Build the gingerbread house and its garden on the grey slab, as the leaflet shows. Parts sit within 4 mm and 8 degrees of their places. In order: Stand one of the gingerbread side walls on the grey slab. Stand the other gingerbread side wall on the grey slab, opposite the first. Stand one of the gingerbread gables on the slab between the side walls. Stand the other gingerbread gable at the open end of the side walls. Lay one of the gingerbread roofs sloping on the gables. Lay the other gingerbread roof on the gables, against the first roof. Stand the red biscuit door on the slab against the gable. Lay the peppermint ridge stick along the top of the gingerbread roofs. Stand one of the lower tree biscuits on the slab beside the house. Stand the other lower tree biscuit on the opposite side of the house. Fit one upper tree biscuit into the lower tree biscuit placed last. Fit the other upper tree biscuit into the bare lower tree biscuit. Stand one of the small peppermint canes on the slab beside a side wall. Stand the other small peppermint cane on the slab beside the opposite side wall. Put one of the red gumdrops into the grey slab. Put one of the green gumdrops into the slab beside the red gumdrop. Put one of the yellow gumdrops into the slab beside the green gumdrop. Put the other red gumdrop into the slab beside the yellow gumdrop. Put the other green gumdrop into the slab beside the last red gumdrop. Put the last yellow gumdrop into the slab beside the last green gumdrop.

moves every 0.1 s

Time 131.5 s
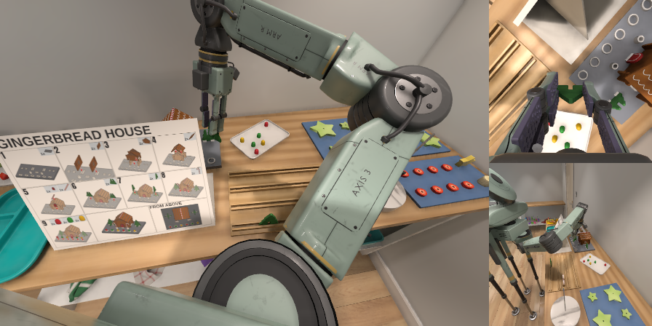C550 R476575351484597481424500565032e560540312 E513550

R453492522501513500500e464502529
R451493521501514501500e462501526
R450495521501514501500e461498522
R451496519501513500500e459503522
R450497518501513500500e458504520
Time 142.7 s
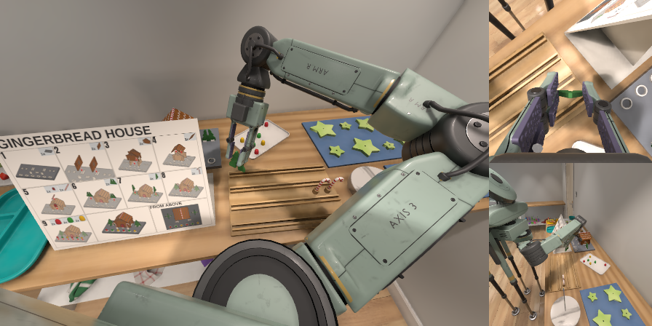C550 R497587331477589461414500551031e576544296 E513550

R476497539501519500500e487508524
R476498539501519500500e486502520
R476498539501520500500e485507523
R475499539501519500500e485508522
R476501539501519501500
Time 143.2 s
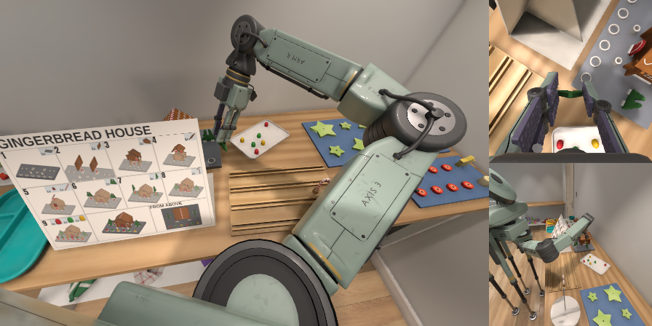C550 R482585354464589473440500580031e568548309 E513550

R476501539501519500500
R476502539501519500500e481502518
R476503539501519500500e482509520
R477506539500520501500e482507518
R479507535501518500500e482501514
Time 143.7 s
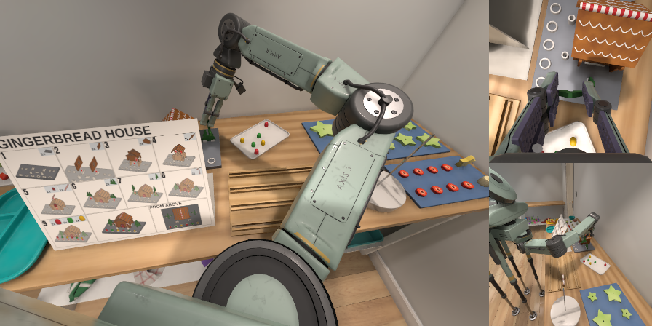C550 R469587375456589486471501596031e557549319 E513550

R485508525501512500500e487500509
R490508515501507500500e493501505
R497506507501504500500
R499502502
hold
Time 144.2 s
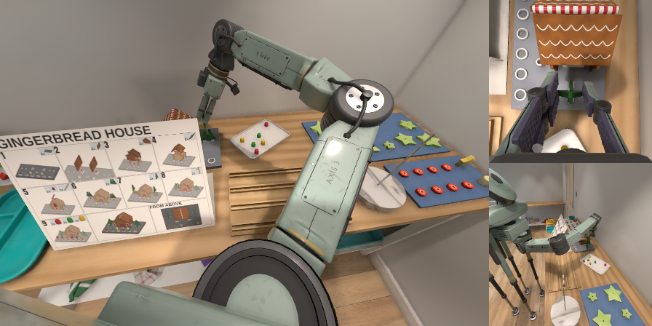C550 R465589383455589493484500599031e553549322 E513550

R500500500
hold
R501503500500500499500
R501505501500500498500
R500507501500499498500
R500509500
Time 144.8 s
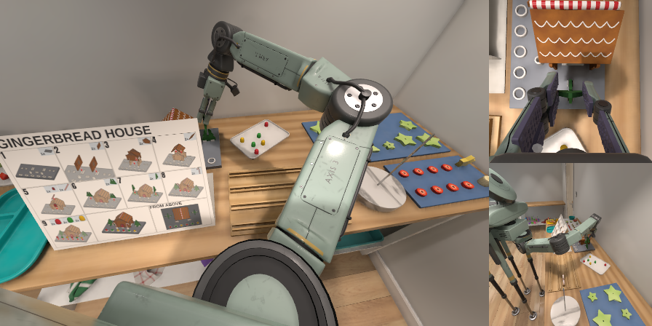C550 R465591383457590493483500599031e553549322 E513550

R501511500500500499500
R501511500
R500510500
R500510500
R500510500
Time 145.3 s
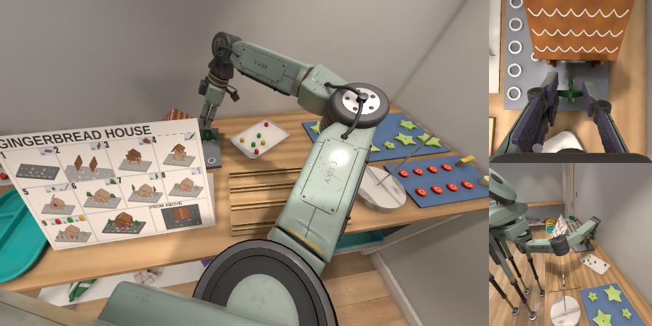C550 R465597383458590493483500599031e553551323 E513550

R500511500
R500511500
R501510500
R500510500
R500510500
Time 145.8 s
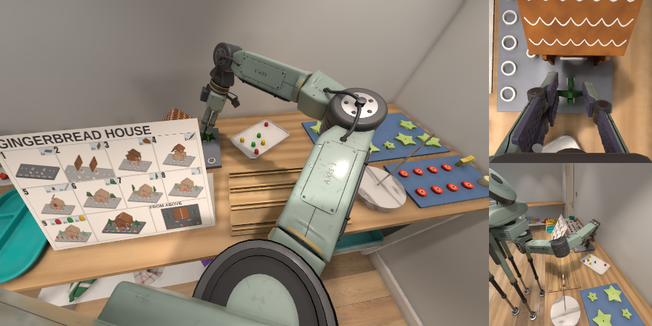C550 R465603383458590493483500599031e554554323 E513550

R499508500
R500506500
R500506500
R500505500
R500503500
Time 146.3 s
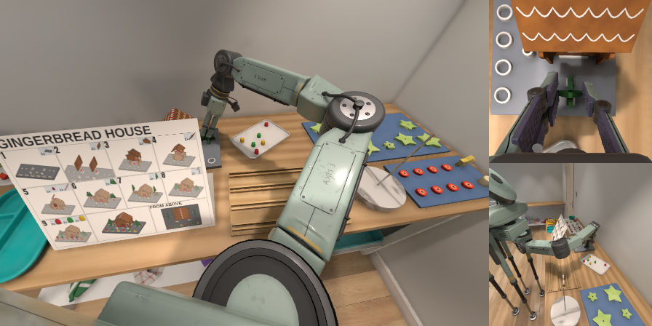C550 R465606383458590493483500599031e555555323 E513550

hold
hold
R500500500500500500509
hold
hold
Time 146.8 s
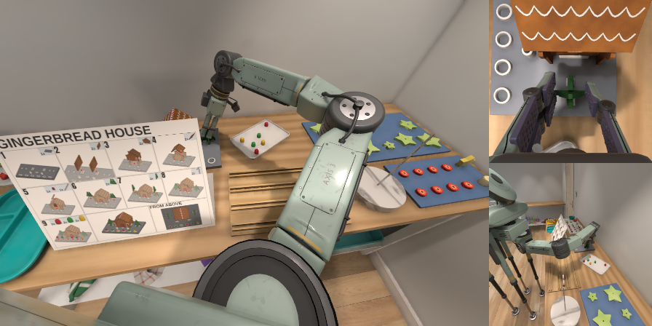C550 R465607383458590493483500599040e555555323 E513550

hold
R502497500
R504491501
R508484502
R510478502
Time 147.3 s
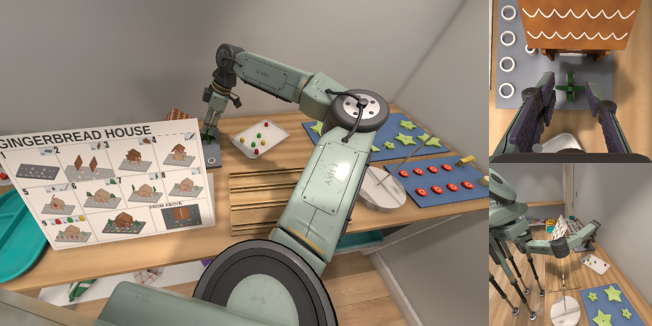C550 R467603383458590493483500599040e555554322 E513550

R515478498
R522482493501500499500
R531487486501501497484
R540490480501501495500
R545492477500501495500
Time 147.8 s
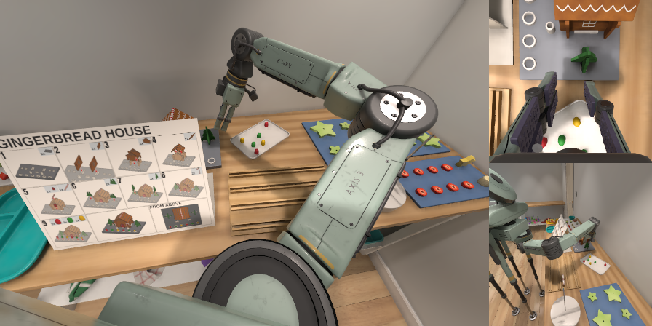C550 R483594377462592495485499599032e564548313 E513550

R546494475500500495500e529502471
R546496474500500495500e530510471
R548497474500501494500e528506468
R547497475500501494500e523499466
R547497474500501494500
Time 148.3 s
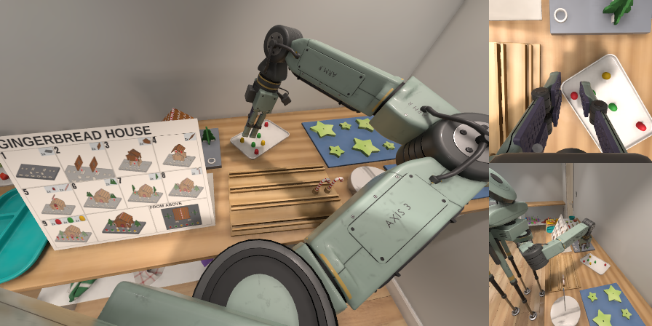C550 R509591363471596497486499599024e579549296 E513550

R547498474500501495500
R547498474501501495500
R547499474501501494500
R547499474500500494500
R547500474500500494500e511503463
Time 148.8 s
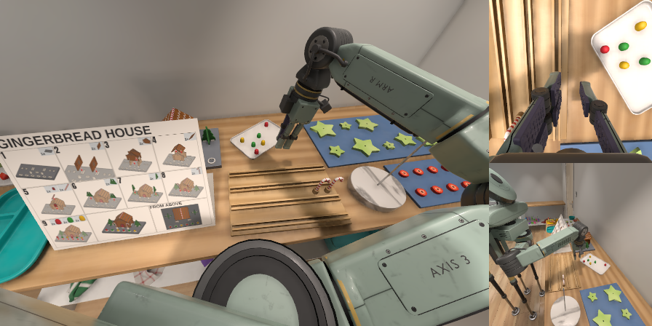C550 R534590349481598499488498599024e588547274 E513550

R547500474500501495500
R547501474500501495500
R547501474500501494500
R546502474500501494500e502498461
R546503475500501494500e500497462
